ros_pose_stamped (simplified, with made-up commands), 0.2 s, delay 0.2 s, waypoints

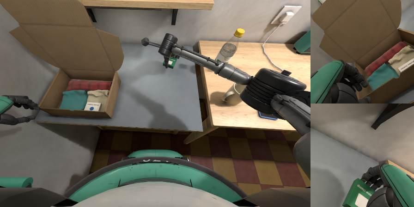R 632 -75 73, 9 -3 -100, 93 -36 10, 55, tips 15 11 124, 21 81 125, 4 81 126, -13 81 122, -28 77 109. L 291 438 157, 26 -1 -96, -96 7 -26, 19, tips 15 -30 124, 21 -64 125, 4 -64 125, -13 -64 122, -28 -66 109. Base. Head 0 55. Camera 128 0 544, 46 0 -89, 0 -100 0
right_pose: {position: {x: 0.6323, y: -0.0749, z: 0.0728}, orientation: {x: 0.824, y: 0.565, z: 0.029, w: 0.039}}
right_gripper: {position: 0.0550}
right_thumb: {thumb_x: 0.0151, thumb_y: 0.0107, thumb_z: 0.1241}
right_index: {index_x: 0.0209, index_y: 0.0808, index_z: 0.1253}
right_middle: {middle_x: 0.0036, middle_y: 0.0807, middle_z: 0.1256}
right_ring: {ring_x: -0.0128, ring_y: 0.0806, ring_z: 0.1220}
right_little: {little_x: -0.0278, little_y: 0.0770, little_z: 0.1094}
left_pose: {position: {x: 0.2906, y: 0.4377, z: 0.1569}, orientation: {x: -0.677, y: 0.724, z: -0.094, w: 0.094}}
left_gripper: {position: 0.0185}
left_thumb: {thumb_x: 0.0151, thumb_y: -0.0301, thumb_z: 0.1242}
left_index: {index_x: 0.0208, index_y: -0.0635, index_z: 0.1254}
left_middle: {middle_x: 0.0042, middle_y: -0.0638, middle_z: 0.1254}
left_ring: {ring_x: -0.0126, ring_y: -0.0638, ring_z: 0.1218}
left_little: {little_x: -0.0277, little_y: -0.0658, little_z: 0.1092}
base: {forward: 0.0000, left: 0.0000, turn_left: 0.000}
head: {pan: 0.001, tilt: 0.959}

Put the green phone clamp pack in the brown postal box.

right_pose: {position: {x: 0.6096, y: -0.0649, z: 0.0825}, orientation: {x: 0.793, y: 0.607, z: 0.032, w: 0.044}}
right_gripper: {position: 0.0408}
right_thumb: {thumb_x: 0.0151, thumb_y: 0.0244, thumb_z: 0.1227}
right_index: {index_x: 0.0208, index_y: 0.0734, index_z: 0.1245}
right_middle: {middle_x: 0.0044, middle_y: 0.0757, middle_z: 0.1246}
right_ring: {ring_x: -0.0119, ring_y: 0.0787, ring_z: 0.1211}
right_little: {little_x: -0.0277, little_y: 0.0768, little_z: 0.1094}
left_pose: {position: {x: 0.2909, y: 0.4375, z: 0.1566}, orientation: {x: -0.677, y: 0.724, z: -0.094, w: 0.094}}
left_gripper: {position: 0.0197}
left_thumb: {thumb_x: 0.0151, thumb_y: -0.0302, thumb_z: 0.1242}
left_index: {index_x: 0.0209, index_y: -0.0637, index_z: 0.1255}
left_middle: {middle_x: 0.0042, middle_y: -0.0637, middle_z: 0.1254}
left_ring: {ring_x: -0.0123, ring_y: -0.0632, ring_z: 0.1215}
left_little: {little_x: -0.0275, little_y: -0.0655, little_z: 0.1090}
base: {forward: -0.0006, left: 0.0000, turn_left: 0.000}
head: {pan: 0.001, tilt: 0.954}
